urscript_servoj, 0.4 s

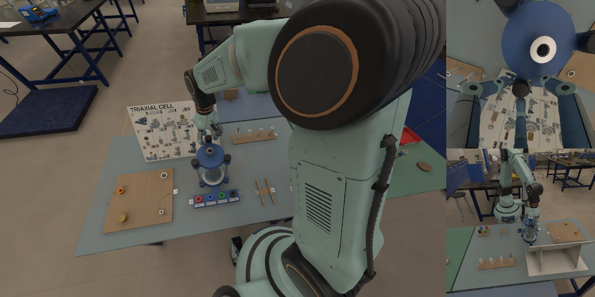R joints -24 20 100 -2 55 -58, 441 196 229, -1 0 -100, 13 99 0, 42, tips 0 -29 146, 25 14 146, -25 15 146. Torso joints 304. Base. Camera 41 198 718, 56 -9 -82, -16 -99 0
servoj([-0.4182, 0.3443, 1.7470, -0.0417, 0.9630, -1.0049])
rq_move(179)
set_thumb([0.000, -0.029, 0.146])
set_index([0.025, 0.014, 0.146])
set_middle([-0.025, 0.015, 0.146])
set_torso([0.304])
set_base([0.000, 0.000, 0.0000])

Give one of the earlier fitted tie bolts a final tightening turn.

servoj([-0.4189, 0.3413, 1.7519, -0.0417, 0.9610, -1.0040])
rq_move(190)
set_thumb([0.000, -0.025, 0.146])
set_index([0.021, 0.012, 0.146])
set_middle([-0.022, 0.012, 0.146])
